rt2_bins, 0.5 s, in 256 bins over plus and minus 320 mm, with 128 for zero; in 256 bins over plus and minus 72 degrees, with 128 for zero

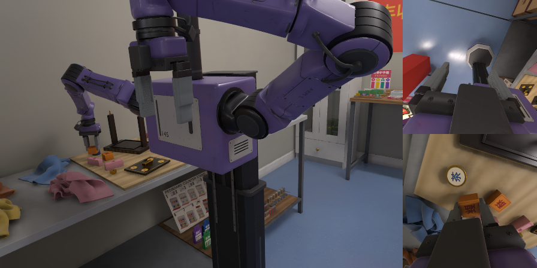R 70 -764 71, 0 0 -100, -68 73 0, 42. L 350 239 410, 0 0 -100, 0 -100 0, 94. Base. Camera 654 640 510, -67 -69 -28, -70 71 -8

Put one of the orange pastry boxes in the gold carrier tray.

0 115 166 135 128 128 97 168 128 128 128 128 128 128 0 128 128 128
